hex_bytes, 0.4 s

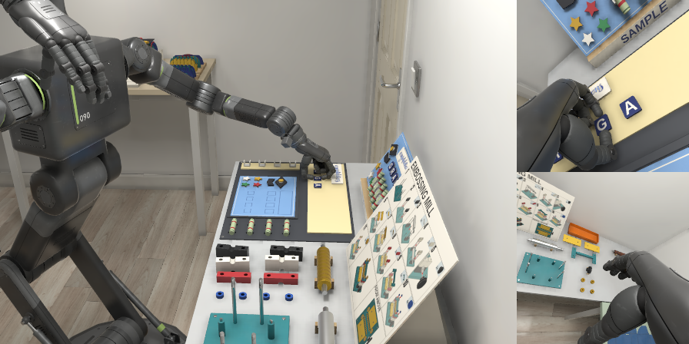R -294 269 867, -1 100 0, 89 1 -45, 96, tips 15 -12 123, 21 106 124, 4 106 125, -13 107 122, -28 104 102. L 166 820 1614, 4 100 0, -100 4 9, 11, tips 17 -28 106, 18 -65 108, 6 -44 74, -10 -40 66, -21 -39 59. Base. Camera 818, -1 44 90, 100 2 0

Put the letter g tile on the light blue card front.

800800800800800800000800800800800800800800800800800800800800800800800800800800800800EC47FB7F47F57FE81E7EC8008007E58008007E67FE8017E5800800800
